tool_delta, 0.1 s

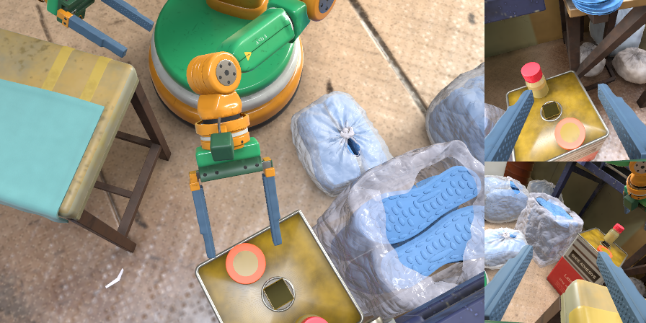R -183 646 445, 85 24 -47, -36 -40 -84, 80. L 3 611 92, 17 53 -83, -98 0 -19, 80. Camera 1137, 0 95 32, 100 0 0

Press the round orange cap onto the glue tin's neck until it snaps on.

R500500500500500500500 L501508504500499499500
